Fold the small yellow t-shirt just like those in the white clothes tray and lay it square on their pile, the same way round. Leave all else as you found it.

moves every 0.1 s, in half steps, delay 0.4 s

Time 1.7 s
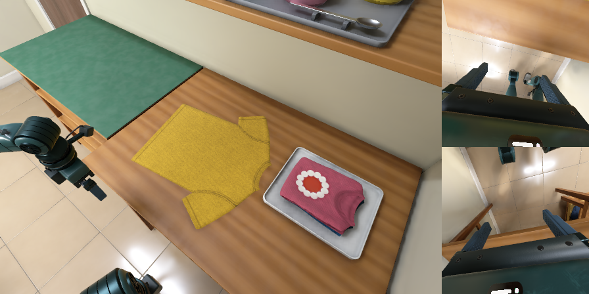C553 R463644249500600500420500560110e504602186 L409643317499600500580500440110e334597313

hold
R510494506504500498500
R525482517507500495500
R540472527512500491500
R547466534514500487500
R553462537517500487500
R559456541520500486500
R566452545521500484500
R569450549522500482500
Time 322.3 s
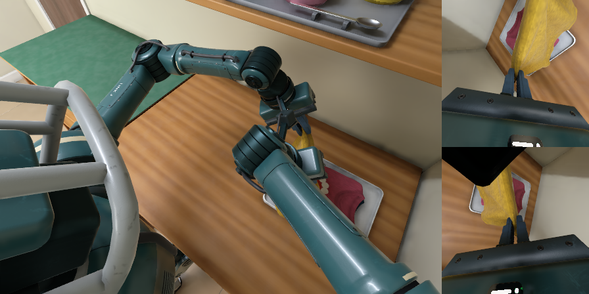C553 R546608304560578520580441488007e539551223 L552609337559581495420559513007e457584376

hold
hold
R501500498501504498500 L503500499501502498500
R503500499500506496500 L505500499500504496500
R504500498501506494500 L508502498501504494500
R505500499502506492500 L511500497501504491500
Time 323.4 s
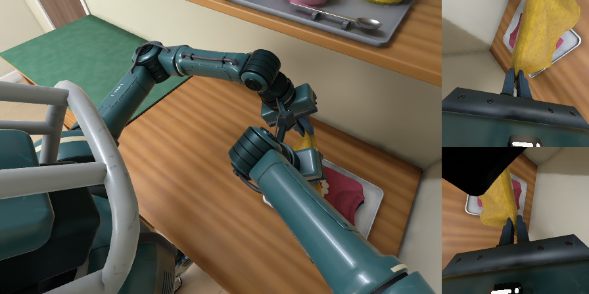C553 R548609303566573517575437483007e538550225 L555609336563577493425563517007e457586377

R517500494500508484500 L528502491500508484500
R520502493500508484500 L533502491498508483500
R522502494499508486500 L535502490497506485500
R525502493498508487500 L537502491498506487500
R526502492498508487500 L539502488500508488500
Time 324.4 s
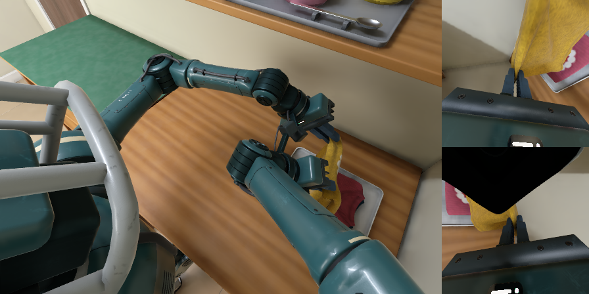C553 R558610300583555506555420477007e535549231 L571611331579559482445580523007e463594375

R540504491499508495500 L551502488498508492500
R540504491499506495500 L551502488500506493500
R542502492499506495500 L549502487500506493500
R540502491499506495500 L547502486499506495500
R539502488500506496500 L547502486500506496500e536500470
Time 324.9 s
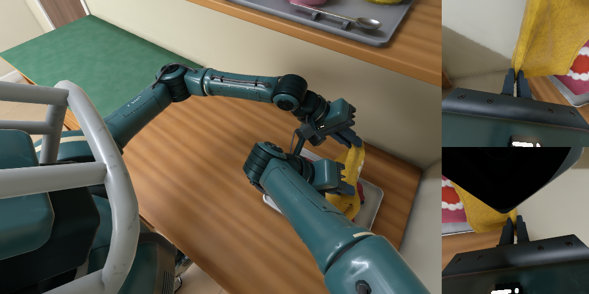C553 R568611297587549498547416474007e536551232 L584612327581553474453584526007e472597369

R537502487500506496500 L546502485500504496500
R536502489 L543502485499502497500
R534504489499502497500 L537504487499502497500
R532502488499504497500 L535502488499502497500
R528502488 L532502488501502498500
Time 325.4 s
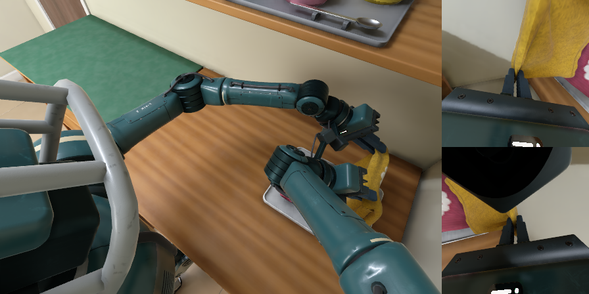C553 R579611294589546493542414472007e539553231 L597612323582549470458586528007e481598361

R528502488 L530502487501502498500
R525502489 L528502488
R521502491501502498500e499500495 L524502491499500497500
R518502492 L520500493
R515500495 L517500494
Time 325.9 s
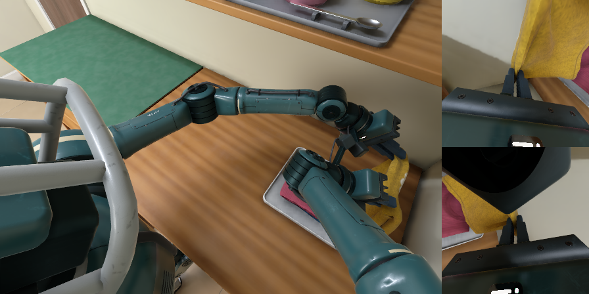C553 R587612291589544491540413472007e541555229 L606613319581548468460587528007e489599351

R510500494 L513498494
R507500495 L509500496
R504500498 L505500499
hold
R500500500
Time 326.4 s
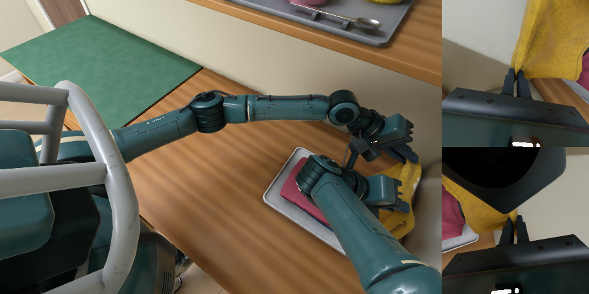C553 R592613289589544490540413471007e542556227 L611614317582547467461587528007e493600345

hold
hold
hold
hold
hold
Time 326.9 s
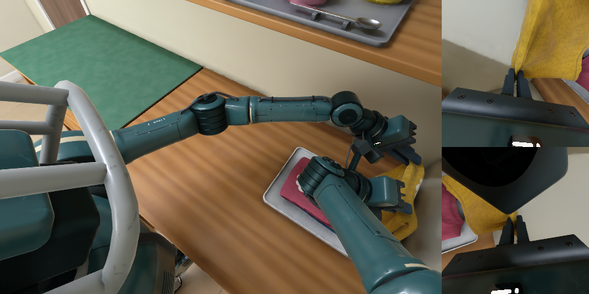C553 R593613289589544490540413471007e542556227 L612614316582547467461588528007e493600344

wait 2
R501496498 L502496501500502500500
R501492498 L502492501502502501500
R502490497499500502500 L504490498
R502488497501500503500 L505488496502500504500
R505486496502500504500 L506488494502500504500
R506488494 L507488492502500504500
R508494491503500502500 L508492493503498502500
R509498492503498502500 L509496492503498502500
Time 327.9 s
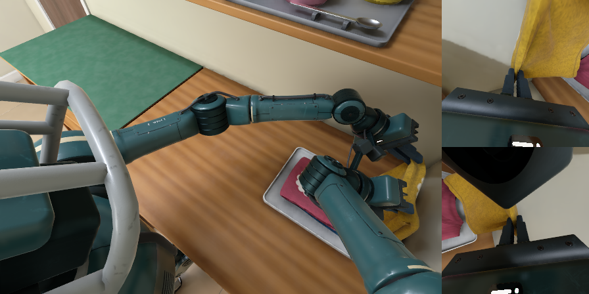C553 R593611289589545490540413472007e542555226 L613612316581548467460587529007e495598342

R510498490503498502500 L511498493503496502500
R509498492503498502500 L511498493503496502500
R507498492504498500500 L508498493504496500500
R506500494503498499500 L506500494
L504500498
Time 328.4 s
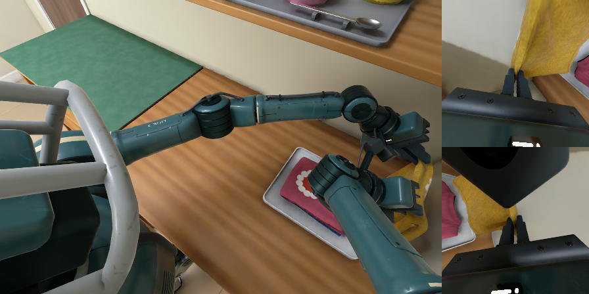C553 R595609287588547492543415470007e542554221 L615610314580552469457585531007e497595336

hold
hold
hold
hold
hold
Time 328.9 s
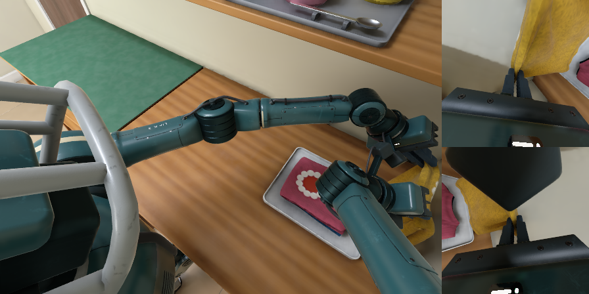C553 R597609285588548494544416468007e543554219 L616610313580553472456584532007e498594333

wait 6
R496504502502498501500 L498504503
R494508503 L495510504
R493512505499500502500 L493514505
R492514507 L492516507499500502500
R489514507500502500500 L490514510499502502500
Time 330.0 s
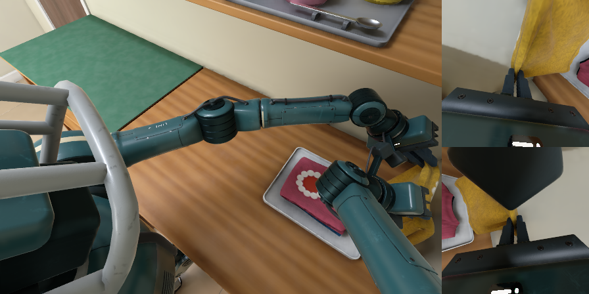C553 R596609286588548495544416468007e543555219 L616610313580553472456584532007e498594334

R486514508500504500500 L489514507
R484512512 L485512510500502500500
R483512513499502502500 L482514511499504502500
R481510512499504502500 L480510514e483504530
R478508515499504502500 L479508516499504502500e482504531
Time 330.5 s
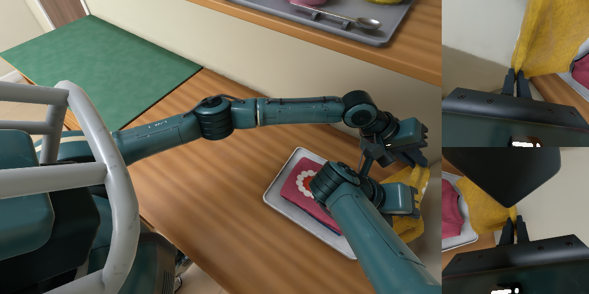C553 R594613287587549494545416468007e543556222 L614614315579553471456584532007e496597339

R474508517499504502500 L476506518499504502500e481506533
R474506517499504502500 L476508518499504502500e482506531
R474508517 L475510520498504503500
R473508519501502503500 L473510519
R472510521500502504500 L473510519501502503500
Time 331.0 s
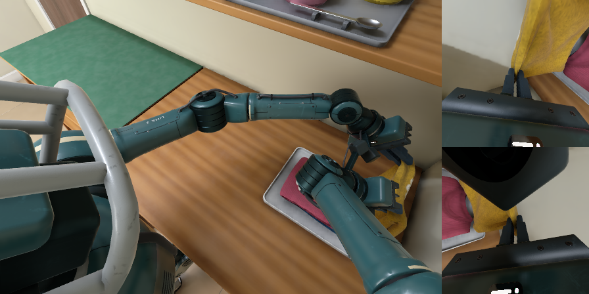C553 R588616291586550491545417468007e542557228 L608617319578554468455583532007e492599347

R472510521498502503500 L473510519501502503500
R475510520499504502500 L473510519
R473512519 L474512522499502502500
R473512519 L475512520499504502500
R476512518499502502500 L476514518
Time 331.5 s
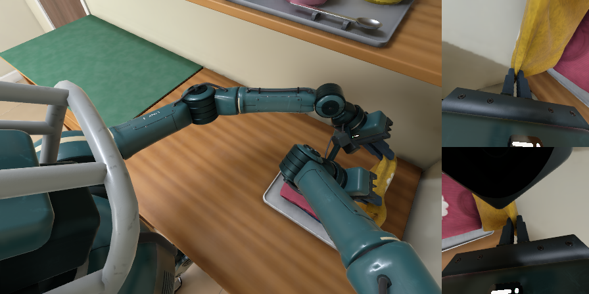C553 R581618297584552488547418468007e541558234 L601619324576556466454582533007e486601355

R477514517 L477514517501502503500
R477516517501502503500 L478516518
R479516516 L480516514499502502500
R480516514500502500500 L480518514
R481516512499502502500 L480516514499502502500
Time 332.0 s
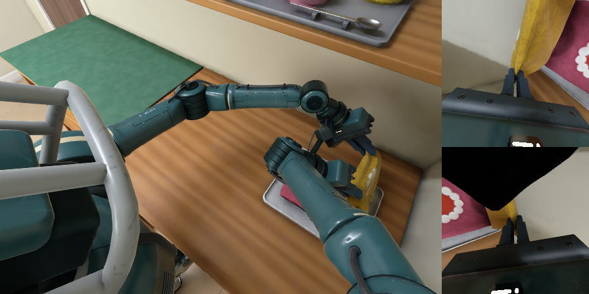C553 R575622302583553486547418467007e539561241 L594623329574557464453582534007e480604361

R483516513 L482516511
R484516512e489506519 L487516511502502501500
R485516510500502500500 L488516509502502501500
R489514507 L488514509499502502500
R489514507501502503500 L488514509
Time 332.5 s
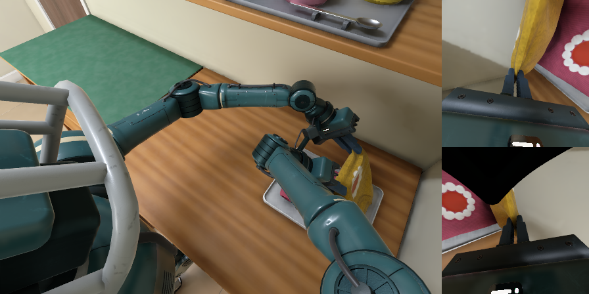C553 R570626305582555485548419466007e537563247 L589627333573558463453581534007e476607365

R492512507 L492512507
R493508505 L493510505
R496506502
L499502502
R500500500 Le499490502
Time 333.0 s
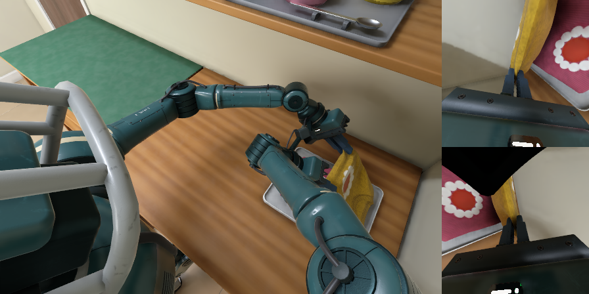C553 R566630308581556484548419466007e535565250 L586631335572558462452581534007e473609367

hold
hold
hold
hold
hold
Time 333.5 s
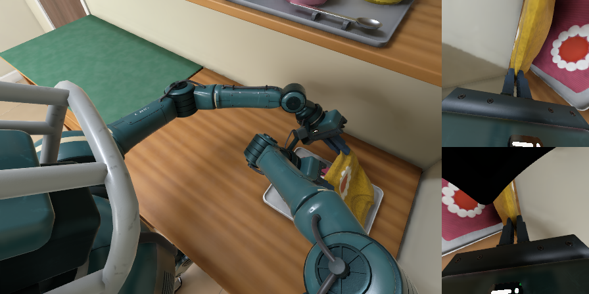C553 R566630308581556484548419466007e535566251 L586631336572558462452581534007e472608368

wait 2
R496504502498502499500 L497504501500502500500
R494508506 L494506503499502502500
R492512507 L490512506499502502500
R491514508500502500500 L489514507
R488518509 L488518509502502501500
R484520512500502500500 L484520512501502503500
R482524511501502503500 L482524511499502502500
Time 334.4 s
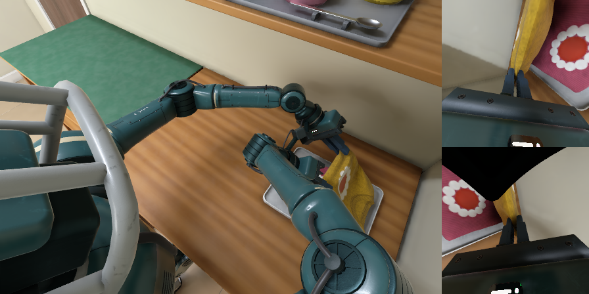C553 R565632309581555483548419466007e534567253 L585633336571559461452581534007e472609368

R481526512501502503500 L481526512499502502500
R480528514499502502500 L482528515499502502500
R480532514499502502500 L480530514501504503500
R480532514501502503500 L481532512501504503500
R481532512501502503500 L481532512
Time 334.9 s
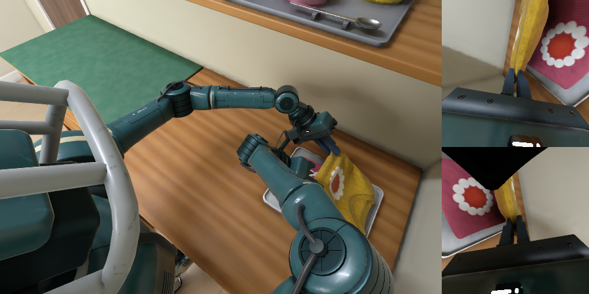C553 R561637312581556482548420465007e533571257 L581638339570559460452580535007e468612370

R483530513501502503500 L481530512499502502500
R483528513501502503500e496532516 L483528513501502503500
R484526512501502503500e499536513 L486528513501502503500
R486526508501502503500e499530511 L485526510501502503500
R486522508501502503500e497524510 L487522506501502503500
